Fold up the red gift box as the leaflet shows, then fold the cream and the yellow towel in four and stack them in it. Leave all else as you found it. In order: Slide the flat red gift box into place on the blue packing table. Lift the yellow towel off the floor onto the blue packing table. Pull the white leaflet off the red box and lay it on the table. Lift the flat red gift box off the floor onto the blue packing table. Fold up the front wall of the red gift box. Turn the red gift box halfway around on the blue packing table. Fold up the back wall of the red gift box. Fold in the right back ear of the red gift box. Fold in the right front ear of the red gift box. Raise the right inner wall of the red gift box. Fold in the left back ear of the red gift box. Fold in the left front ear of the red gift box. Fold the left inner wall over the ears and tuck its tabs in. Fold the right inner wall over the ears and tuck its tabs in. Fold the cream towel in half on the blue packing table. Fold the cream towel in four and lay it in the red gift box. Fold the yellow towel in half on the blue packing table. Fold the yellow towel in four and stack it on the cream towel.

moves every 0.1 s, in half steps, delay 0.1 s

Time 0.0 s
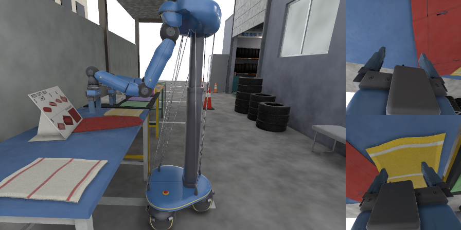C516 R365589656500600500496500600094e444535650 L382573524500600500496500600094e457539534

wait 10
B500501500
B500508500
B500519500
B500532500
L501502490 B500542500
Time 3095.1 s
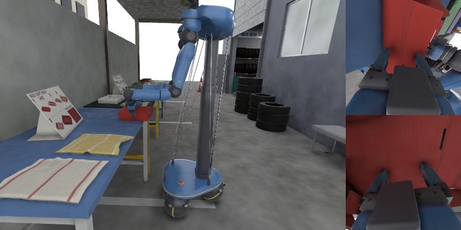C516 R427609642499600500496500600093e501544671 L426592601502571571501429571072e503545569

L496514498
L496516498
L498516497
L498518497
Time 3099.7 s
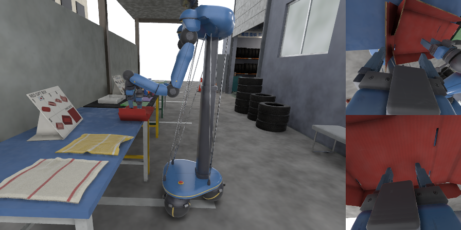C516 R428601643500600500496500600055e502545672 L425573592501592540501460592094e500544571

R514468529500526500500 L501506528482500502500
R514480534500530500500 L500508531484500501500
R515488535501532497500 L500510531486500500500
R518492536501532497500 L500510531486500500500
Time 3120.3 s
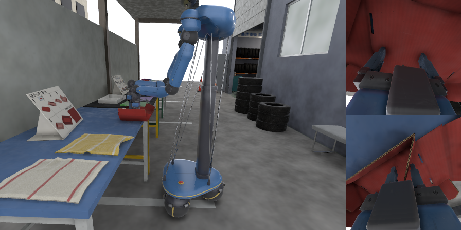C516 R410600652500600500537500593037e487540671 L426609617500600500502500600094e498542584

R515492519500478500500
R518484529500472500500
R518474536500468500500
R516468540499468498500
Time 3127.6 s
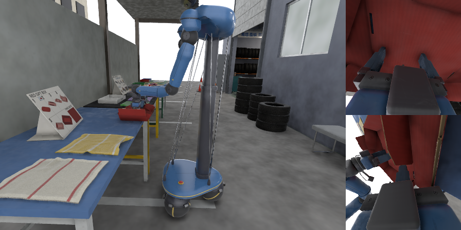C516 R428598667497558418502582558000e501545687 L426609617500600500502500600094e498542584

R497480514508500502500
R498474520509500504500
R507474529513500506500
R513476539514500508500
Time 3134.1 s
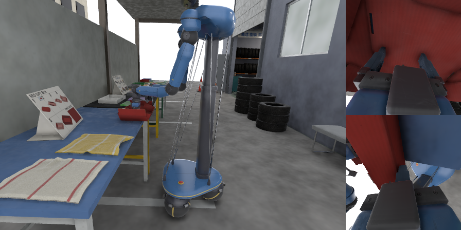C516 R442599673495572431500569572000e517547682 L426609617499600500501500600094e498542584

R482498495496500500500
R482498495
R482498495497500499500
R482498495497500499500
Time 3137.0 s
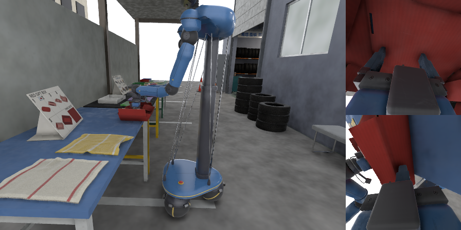C516 R428598668498564423502577564000e502545687 L426609617499600500501500600094e498542584

R493508526
R495512534
R496516538498500501500
R497514540496498500500
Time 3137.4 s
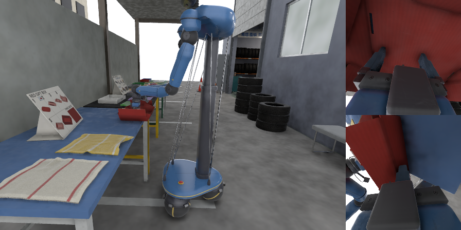C516 R428600674498564424502577564000e500544688 L426609617500600500501500600094e498542584

R497510540493500500500
R496500538486500500500
R498490534481500500500
R498484530483500499500
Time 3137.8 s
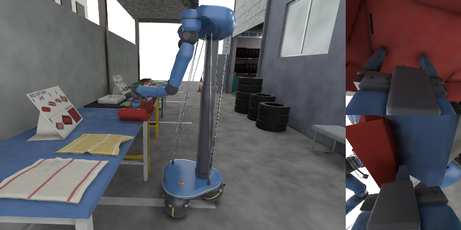C516 R428601683498557418501582557000e494542695 L426609617500600500501500600094e498542584

R498482523485500498500
R496486517487500499500
R498490511491500501500
R496496505496500500500
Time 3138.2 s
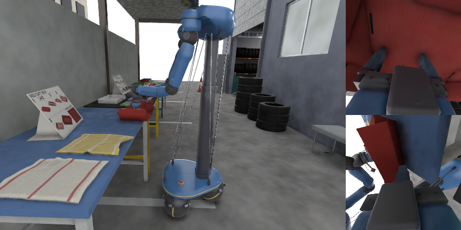C516 R428597687498548413502587548000e492540699 L426609617500600500501500600094e498542584

hold
hold
hold
R497502499500500500540 L503516498
R497500499499500498540 L503506498
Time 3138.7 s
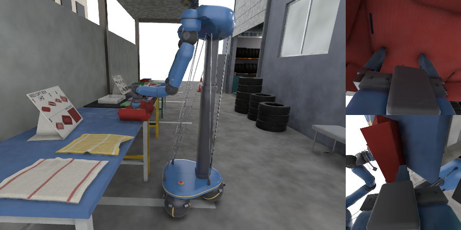C516 R428596688498547412501588547000e491540699 L426609617500600500501500600094e498542584

R496500498499500498540 L503490498
R498498497500500500540 L503472498
R501496494498500501540 L500452500
R503496493 L502444499500502500500
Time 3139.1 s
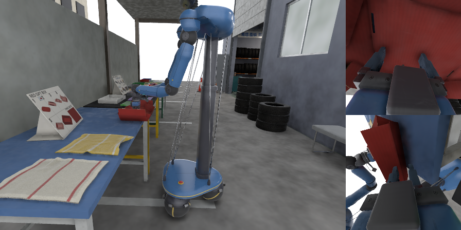C516 R427596688498546411502589546043e491540699 L426605617500600500502500600094e499543584

R501498494497500499500 L501442497500506500500
R500500496 L500448496501514502500
R500498496498500501500 L500462493502522503500
R500498496498500501500 L501476487503528505500
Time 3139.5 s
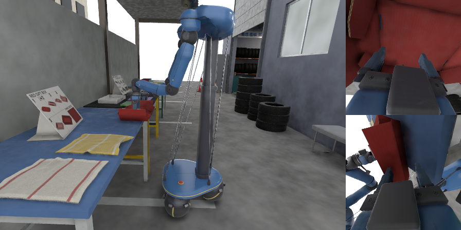C516 R427596686498545411502589545061e491540699 L426593616499600501510499600094e499543583

R501498494497500499500 L502484485503530508500
R501498494497500499500 L505488485503532508500
R501498494498500501500 L504488488503532505500
R500498496498500501500 L501490487503530505500
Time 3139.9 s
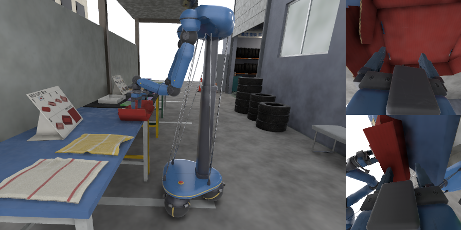C516 R428595685498543410502590543061e491540698 L427589613494600504533498594094e503544580

R500498496497500499500 L500492486502530506500
R500498496497500499500 L501492487502532506500
R500496496 L504492488504532507500
R500496496498500501500 L504490488504530507500
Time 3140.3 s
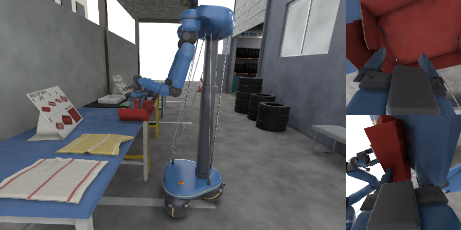C516 R427595684498541409502591541061e491540698 L427587611491599508555498584094e506545578

R501498494496500500500 L503490486502530506500
R501498494 L503492486502530506500
R500498496 L505492485500532507500
R500498496498500501500 L504492483498532508500
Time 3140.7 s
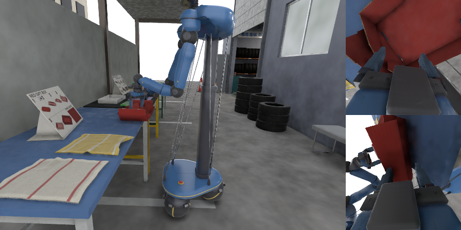C516 R427594683498540408502592540061e491540698 L428585607489599512573500568094e509546577

R501498494 L505492482495530508500
R501498494497500499500 L504494481495528508500
R501496494497500499500 L504494481494528509500
R500496496497500499500 L506494480490528511500
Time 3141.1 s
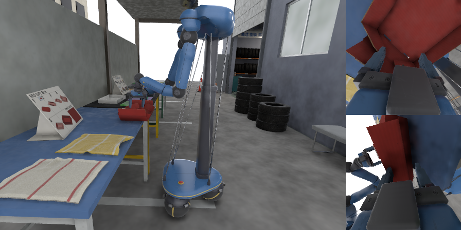C516 R427594682498538408501592538061e492540698 L429583603485598512587507549094e512546575

R500498496 L507496477489528512500
R500498496498500501500 L507498477487528513500
R501498494498500501500 L507498477486526511500
R501498494497500499500 L507496477486526511500
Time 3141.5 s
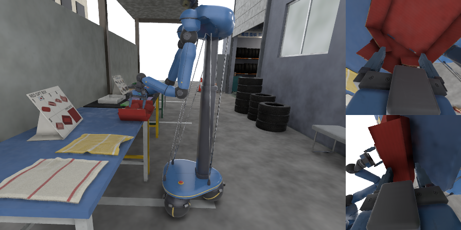C516 R427593681498537407501593537061e492540697 L430583599479597507594519528094e518547574

R501496494497500499500 L507496477487526513500
R500496496497500499500 L507498477487524513500
R500498496 L505498482488522510500
R500498496498500501500 L505496485491518508500
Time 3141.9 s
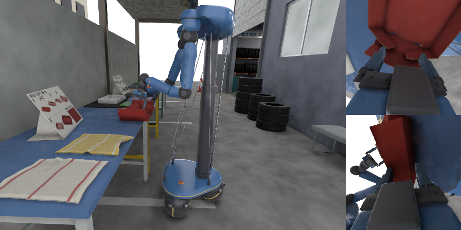C516 R427593680498535406502594535061e492540697 L431582594471596503595528510094e523547572

L504498488494514506500
L502500492496510505500
L501500497497504502500
hold
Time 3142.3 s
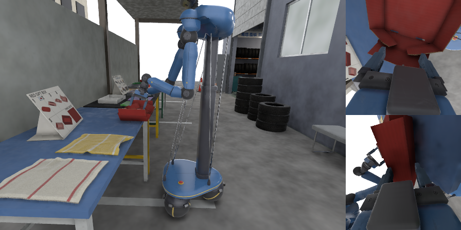C516 R427592680498534406501594534061e492540697 L432582591467594501594533497094e526547571

L500498500
L500498500500500500500
hold
hold
R503498498
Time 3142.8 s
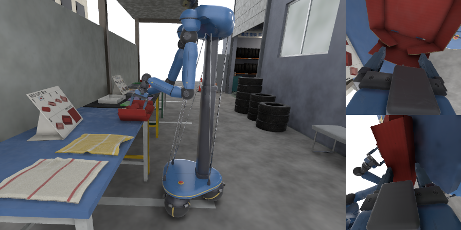C516 R427592680498534406501594534061e492540697 L432581591467594501594533497094e526547571

R505496497
hold
L502500499
hold
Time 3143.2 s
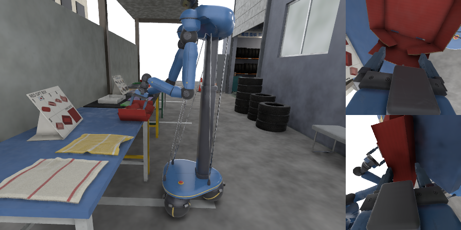C516 R428592679498534406501594534061e493541697 L432581591467594501594533497094e526547571

hold
L499500498
L500504496500498500500
L502506492501494502500
L504506491501492502500
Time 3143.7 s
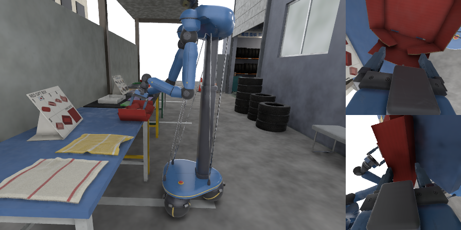C516 R428592679498534406501594534061e493541697 L432582591467594501594534498094e527547571

L501506494499494503500
L501510497498496501500
L501512497500494500500
L496510498500494500500
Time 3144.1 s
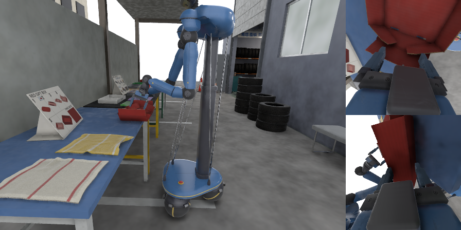C516 R428592679498534406501594534061e493541697 L432584589465594499594535502094e528547571

L493506500500494500500
L492504503500494500500
L490504504500496500500
R501500502 L490504504500496500500
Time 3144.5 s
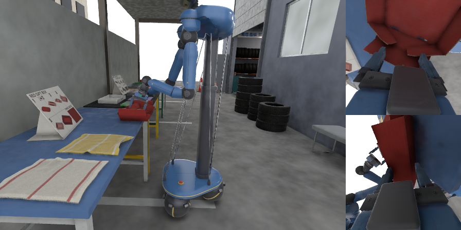C516 R428592679498534406501594534061e493541697 L431585590466594497594535507094e526547571

L492504503500494500500
L492504503
L490506504500496500500
L490506504500494500500
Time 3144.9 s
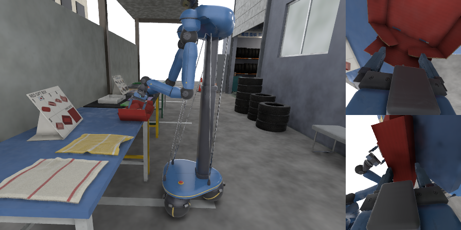C516 R428592679498534406501594534061e492541697 L429586590466594496593534510094e524547572

L490506504500494500500
L492506503500494500500
L492506503
L492506505500498500500
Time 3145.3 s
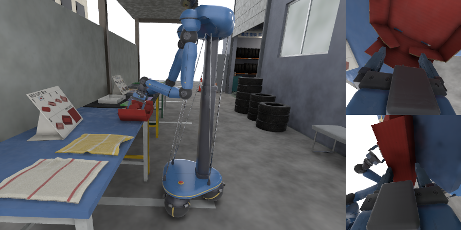C516 R428592679498534406501594534061e492541697 L427587591466594495593534514094e522547572

L492506505501498502500
L492506505501498502500
L490506504
L490506504
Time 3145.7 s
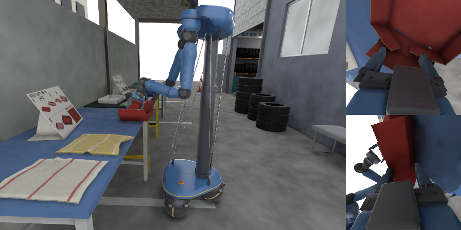C516 R428592679498534406501594534061e492541697 L425589592466594495593534515094e520547573

hold
L497502502
L498500501
hold
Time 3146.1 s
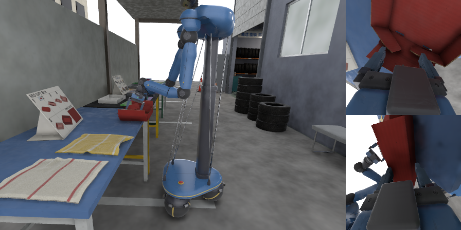C516 R428592679498534406501594534061e492541697 L424589593466594495593534515094e519547573

hold
L497500499501500497500
L494504499501498494500
L492504498500496493500
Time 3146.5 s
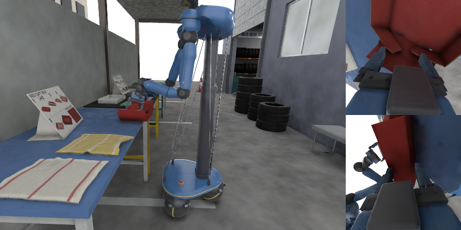C516 R428592679498534406501594534061e492541697 L424589593468594495593533515094e519547573

L492506498501498490500
L493508500502500489500
L496508500502500489500
L500508500501502487500
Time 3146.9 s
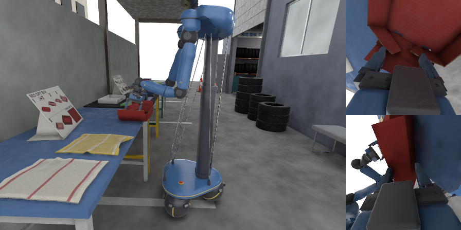C516 R428592679498534406501594534061e492541697 L422591592476597496596524517094e512546575

L501506502501504487500
L502506503503508486500
L503508505503510486500
L504510507501512487500
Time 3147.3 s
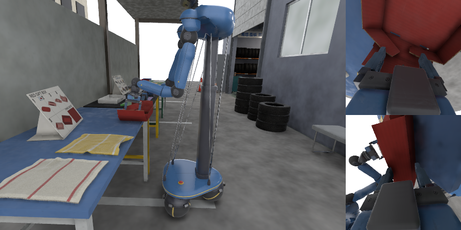C516 R428592679498534406501594534061e492541697 L422592593487599498598514512093e507545576

L504512510501514487500
L504512510501514487500
L504514510501514487500
L505514508501512487500
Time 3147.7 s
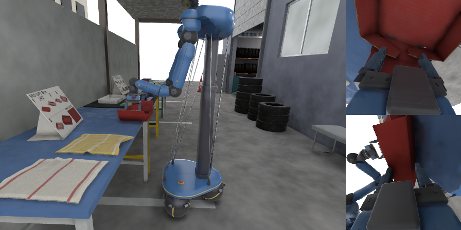C516 R428592679498534406501594534061e492541697 L423593595495600500600505503093e503544577

L506512506501508490500
hold
L501508502501502497500
L500508500
